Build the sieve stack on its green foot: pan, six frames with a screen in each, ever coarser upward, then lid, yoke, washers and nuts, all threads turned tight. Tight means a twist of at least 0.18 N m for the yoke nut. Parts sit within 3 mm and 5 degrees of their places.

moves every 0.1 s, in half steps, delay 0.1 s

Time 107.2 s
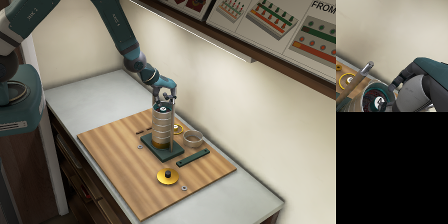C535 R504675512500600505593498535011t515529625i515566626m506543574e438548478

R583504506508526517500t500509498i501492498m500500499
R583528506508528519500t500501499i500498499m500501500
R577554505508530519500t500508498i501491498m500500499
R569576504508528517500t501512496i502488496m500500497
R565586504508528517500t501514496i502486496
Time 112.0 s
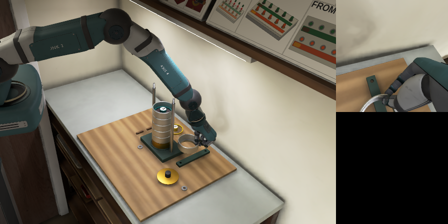C535 R533710490475592531589535469000t514540624i517553625m506544565e464585469

R432496423500514500500
R421498443500510500500m500501499
R411500464
R406504491498498502500
R405508515498492502500
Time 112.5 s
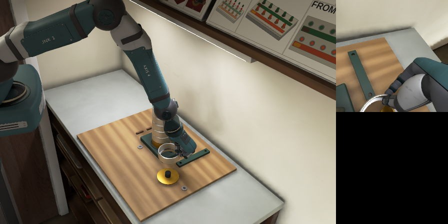C535 R512710478478592533586534463000t514540624i517553625m506545563e461573464

R408518535498486504500
R413528545498482504500t504513495
R429540545498484504500
R444546539498486504500
R465546526498490502500
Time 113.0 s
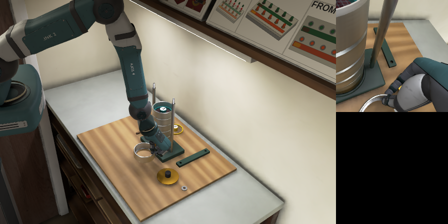C535 R491719487471592528590536475000t515540624i517553625m506545563e460575472

R482540516500494500500
R493524507
hold
hold
hold
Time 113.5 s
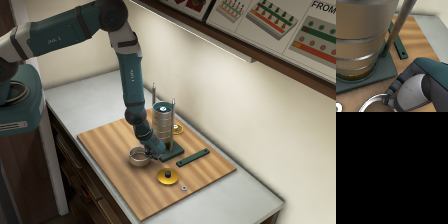C535 R489724489471592527590536477000t515540624i517553625m506545563e461579474

hold
hold
R500498502
hold
hold
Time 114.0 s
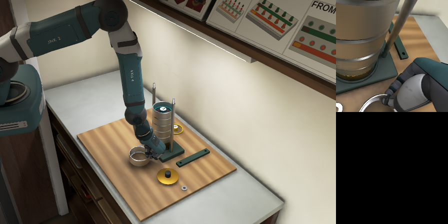C535 R489724490471592528590536477000t515540624i517553625m506545563e461579474

R500500500
hold
Rt502506498i501494498
Rt500501500i500499500
Rt500498500i500502500
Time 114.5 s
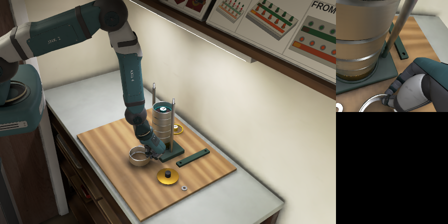C535 R489724490471592528590536477000t515539624i517554625m506545563e461579474

Rt500496500i499504500
Rt501492500i499509500m500500502
Rt501491500i499510500m500497504
Rt500494500i499506500m500499507
Rt500498500m500500504
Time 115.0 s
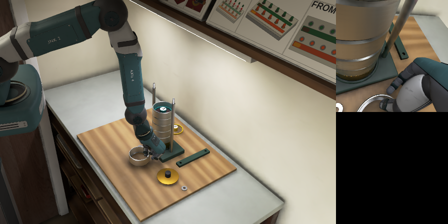C535 R489724490471592528590536477008t515530624i515563625m506543567e461579474

Rm500500503
Rm500500502
R500488500m500500502
R500466500m500500502
R500462500m500500502
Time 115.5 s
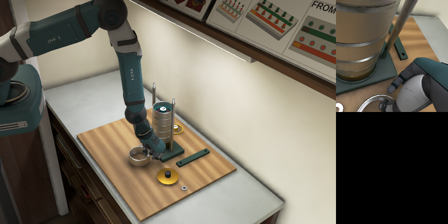C535 R489721490471592528590536477009t515530624i515564625m507543571e460576474

R498478500m500500502
Rm500500502
Rm500500502
Rm500501502
R496496500500498498500t500488500i500512500
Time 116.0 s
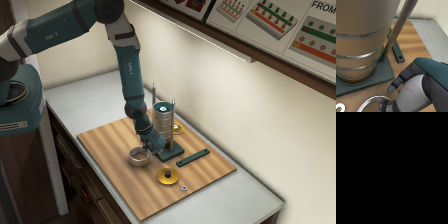C535 R489718490471592528590536477008t515530624i515564625m507543574e459574474

R490490503501492490500t500476500i499524500
R485484506500486484500t500466500i499534500
R479480507500484480500t500475500i500523500
R475480507501482476500t500484499i501514499
R471482510501480474500
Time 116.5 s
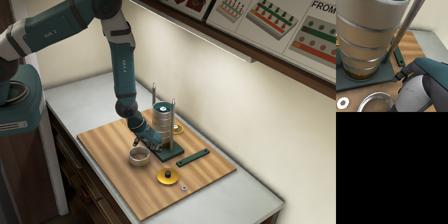C535 R485714491482595525597522488061t515495625i515598626m507544574e457571475

R471488510499480474500
R473494509499480474500
R477504509499484478500
R485518508500490486500
R491520505499494494500
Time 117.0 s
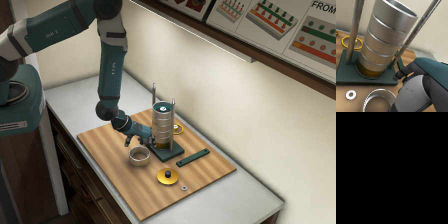C535 R479714493498598522600501504065t515492624i515601625m507544574e458575479

R496510502500498498500
hold
hold
R500496498496494498500
R500492498490486497500
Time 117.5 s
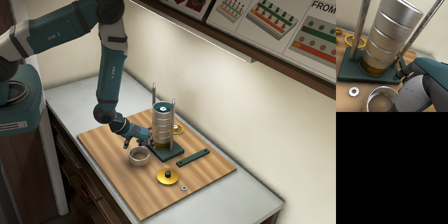C535 R478715493499598520600500506065t515492624i515601625m507544574e459576479

R500488496483478496500
R500486496481474496500
R500490496481476496500
R500498496484478498500
R500510496486482498500
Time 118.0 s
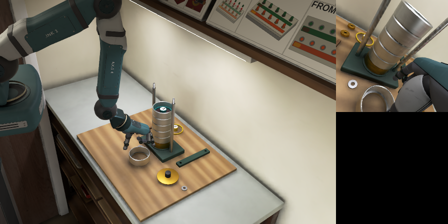C535 R478713491500600504596499527065t515492624i515601625m507544574e457572479

R500518498492488499500
R500514498
hold
R500500500500500500500
R498500500
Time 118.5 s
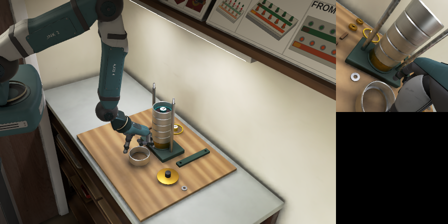C535 R478715491500600500595500532065t515492624i515601625m507544574e458574479

R500502500
R500508500
R502518500
R500530500
R500538500
R500536498
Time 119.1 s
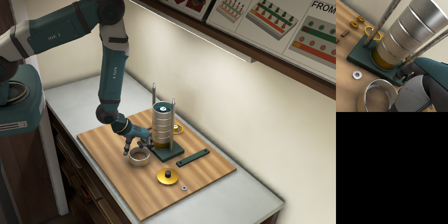C535 R478720491500600500595500532065t515492624i515601625m507544574e460581480

R502526500
R500514500500498500500
hold
hold
R500498500500500500500
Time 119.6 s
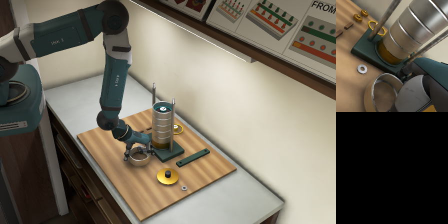C535 R478725491500600500594500533065t515492624i515601625m507544574e461584481

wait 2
Rt500510500i500494500
hold
Rt500504500i500495500
Rt500496500i500495500
Rt500508501i500490501m500500499
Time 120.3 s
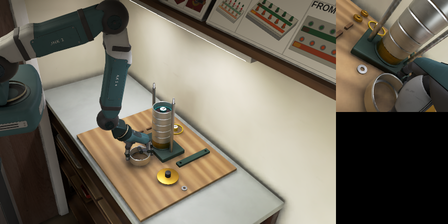C535 R478725491500600500594500533055t515498625i515594625m507544574e461584481

R500500498t501520500i501482501m500500497
Rt501529499i501475500
Rt501526500m500500497
R500498500t501526499i502473499m500500497
R500494500i502473499m500500497
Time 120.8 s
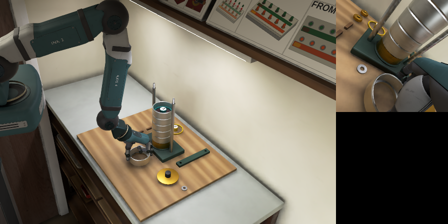C535 R478725490500600500594500533051t515501625i515592626m507544570e461584480

R500480500m500500497
R502460500
R502434500m500500497
R504410502
R506396503m500500497
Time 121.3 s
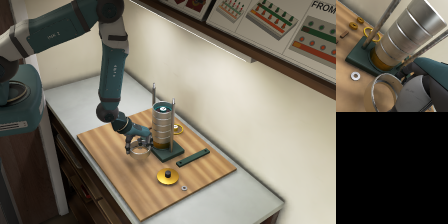C535 R479711491500600500594500533051t515501625i516591626m507544566e456570479

R508394503
R511394505500500500500m500501498
R513392507
R518398512500498500500
R523406521
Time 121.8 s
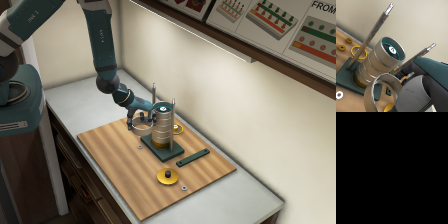C535 R482683492501600500594499533052t515501625i516591626m507545564e436545472

R534422534500496500500
R546442549500492500500
R556464562500490500500
R560484567500490500500
R551502558500492500500
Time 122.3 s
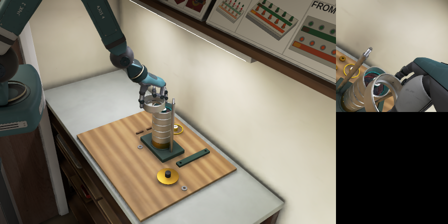C535 R495669505500600500592500540052t515501625i516591626m507545564e430540473

R535516542500494500500
R519518526
R507510509
hold
hold
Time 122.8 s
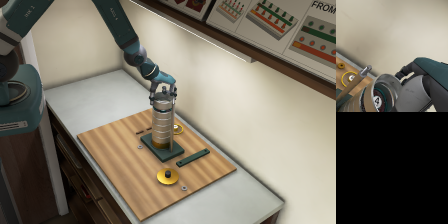C535 R500672511500600500591500542052t515501625i516591626m507545564e434544477

hold
R500504502
R500508502
R500512500
R500514500
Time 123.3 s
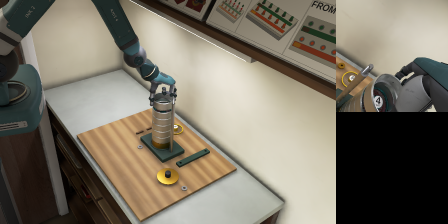C535 R500674512500600500591500542052t515501625i516591626m507545564e435545477

R500514500
R500512500
hold
hold
hold
R500502500t501520500i501481500m500500499
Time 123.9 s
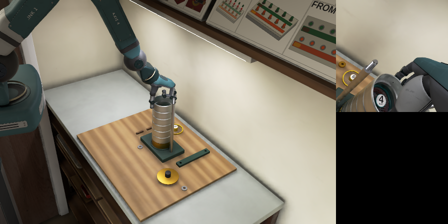C535 R500676512500600500591500542052t515501625i516592626m507545563e437547478

Rt500507501i500493501m500500499
Rt500499500i500501500m500500501
Rt500497500i500503500m500500501
Rt500497500
Rt500492499i500512498m500499504
Rt500491499m500500506
Rt500492498m500500506
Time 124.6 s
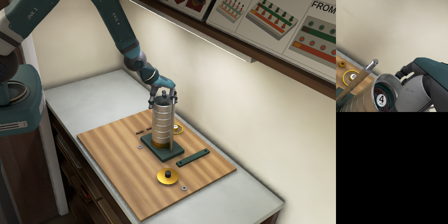C535 R500676512500600500591500542067t515492624i515603624m507544567e437547478

Rt500496499m499500506
hold
Rm500499503
hold
Rm500500501
R500498498
R500490498
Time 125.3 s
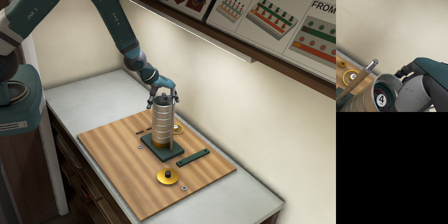C535 R500676512500600500591500542071t515488623i515605624m506544574e437547478

R500478500
R500470500
R500470500
R500480500
R500492500
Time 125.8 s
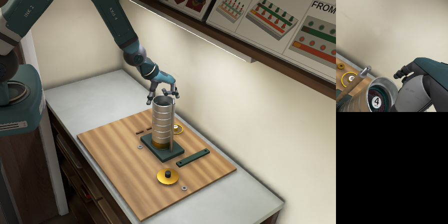C535 R500670512501600500591500542072t515488623i515605624m506544574e433543476

hold
hold
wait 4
R513482521502500500500t500513502i500486502
R527468543504500500500t500517502i500483502
R540474566508500499500t500515501i500485501
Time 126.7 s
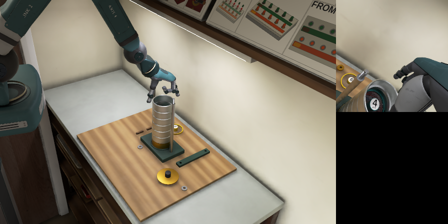C535 R502667514500600501591499542061t515494624i515598625m506544574e432543477

R548492579508500499500t500510500i500489500
R542514578508498499500t500509500i500489500
R530536569508498499500t500511500i500489500
R518564552502498502500t500510500i500489500
R515590539497496506500t500509500i500488500
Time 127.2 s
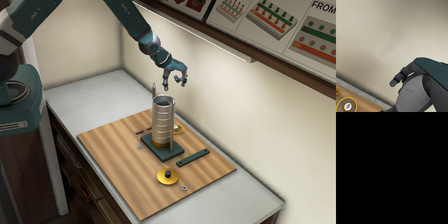C535 R512670533500600507590497543033t515513625i516578626m506544574e440553486

R513606527491494511500t500508500i500494500
R515612520490494513500t500509500i500494500
R514612516486492514500t500502499i500494499
R516612516484490518500t501512497i501483496m500500498
R518610518483492522500t500505499i500495499m500499500
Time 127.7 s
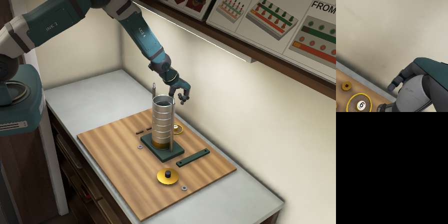C535 R515699539488599496587513548016t515523624i516566625m506544574e452578496

R520602520483492522500t501515496i501489496m500500498
R518582514486494518500t500499500i500504501m500500501
R511558509493496509500t499496501i499508502
R506528503498498502500
R502508502m500500501
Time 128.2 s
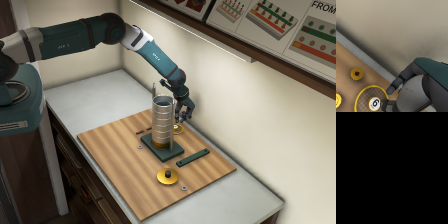C535 R519721543473595483580532550009t515529623i516563625m506544574e456603499

Rt500499501
R500500500
Rt507492501i504495500
Rt507476500i504485496
Rt506476500i504485496
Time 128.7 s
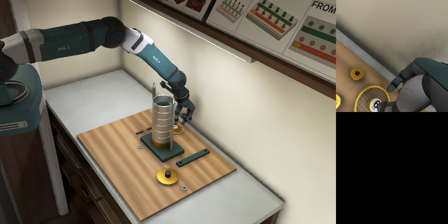C535 R519721543473595483581532550018t520519625i519560625m506544574e456603499

Ri502486495
Ri501491497
hold
Ri500498499
hold
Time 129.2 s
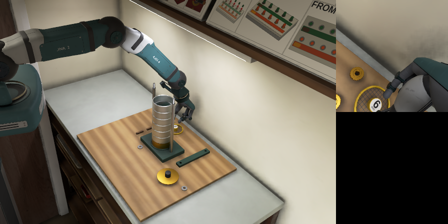C535 R519721543473595483581532550027t522502625i521545619m506544574e456603499

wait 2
R500506500
R500514500
R500524500
R500530498
R500528498
R500522500
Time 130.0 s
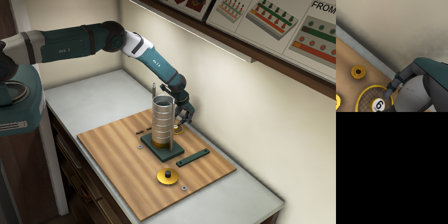C535 R519726543473595483580532550027t522502625i521545619m506544574e457609499

R500510500
hold
hold
R500500500
Rt500511500
Rt498514500
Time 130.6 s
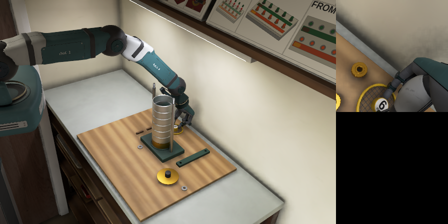C535 R519728543473595483581532550027t522502625i521545619m506544574e457610499

Rt496510501
Rt494509501i500499500
Rt495509501i500498500
Rt497511500i499496499
Rt500512500
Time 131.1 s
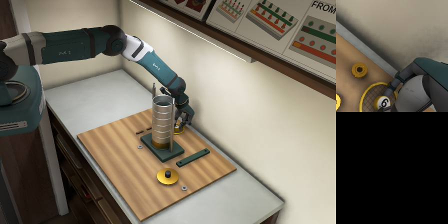C535 R519728543473595483581532550019t518511626i521547621m506544574e457610499

Rt502512500i499494497
Rt503512500
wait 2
R492484503
R479464507500496500500
R455460513500492500500
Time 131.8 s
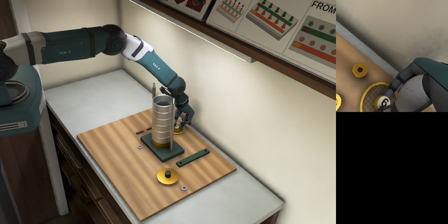C535 R518726543473595483580532550018t519513627i519548621m506544574e456605500

R432468520498490502500
R416480524498488502500
R407492527500486500500
R402502526500486500500
R402510524500484500500
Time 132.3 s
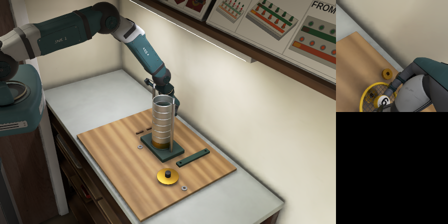C535 R498720549475595480574532559017t519513627i519548621m506544574e449590506

R412520523500486500500
R428526519500488502500
R451534514498492502500
R475534507500496500500
R490522503
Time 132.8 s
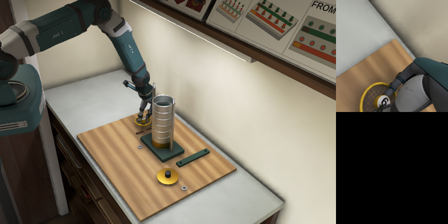C535 R480727553477595477567532566017t519513627i519548621m506544574e444592512

hold
Rt503511500i501498499
R498504500t504511499
Rt506492499i499500500
R498504500t505486499i499499500
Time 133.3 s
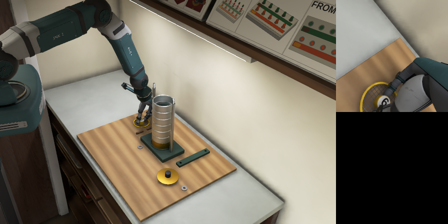C535 R479728553477595478567532567018t521513627i520548621m506544574e444592513

Rt505487498
Rt502487498
Rt498489498
Rt497493499
hold
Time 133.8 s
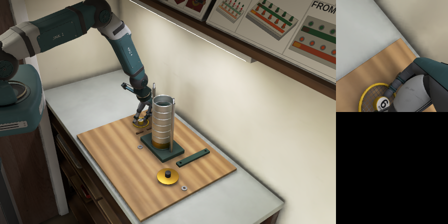C535 R479728553477595478568532567036t525493624i519546620m506544574e443592513

Rt499500500
hold
hold
R498478496502500498500
R493454493505500493500
R489444491514500486500t499502500i500501500
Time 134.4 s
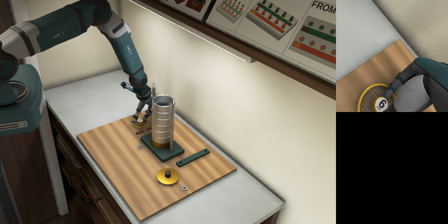C535 R478724553479596480568529567038t523492624i519547621m506544574e443587512

R482452486520498480500t499505500
R480464486521498477500t499505500
R480478488522500479500t500506500
R485498492516500484500t500505500
R491514493511500489500
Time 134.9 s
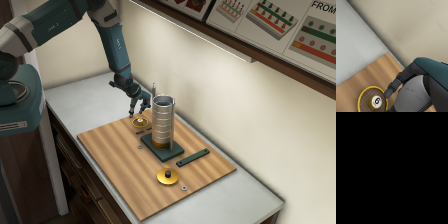C535 R474716551498600498570503571031t522500624i519548621m506544574e440578510

R496514497
R498504500502500498500t500501500
R500500500
hold
hold
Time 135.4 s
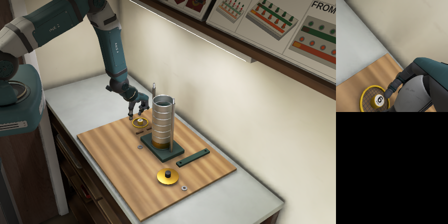C535 R474718550500600500570500571028t522502624i519548621m506544574e440580511

R500500500
R500502500t493516500i496525504
R502506502
R502512502t494515500i496520503
R502520502t498508500
R500524500
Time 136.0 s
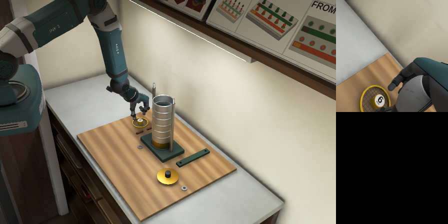C535 R474720550500600500570500571025t515518624i515572625m506544574e441582511

R500526500i500501500
R500524500
R500520500
R500512498
R500504500
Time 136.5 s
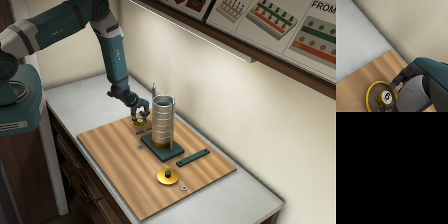C535 R474726551500600500570500571022t515521625i515573625m506544574e442588513

hold
hold
hold
Rt500511500i500489500
Rt500505499i500497499m500500499
Rt500504500i500497500m500500499
